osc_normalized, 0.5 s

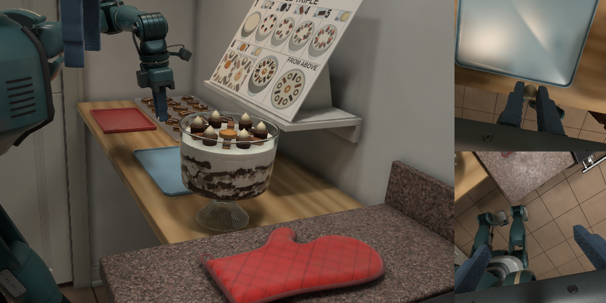R 280 -281 394, 0 1 -100, 0 -100 -1, 110. L 364 223 166, 13 5 -99, 34 -94 0, 17. Camera 391 -877 487, 12 93 -35, 99 -10 7

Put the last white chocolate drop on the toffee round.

[0.000, 0.000, 0.000, 0.000, 0.000, 0.000, -1.00, 0.319, -0.500, 0.448, 0.000, 0.000, 0.000, 0.73]
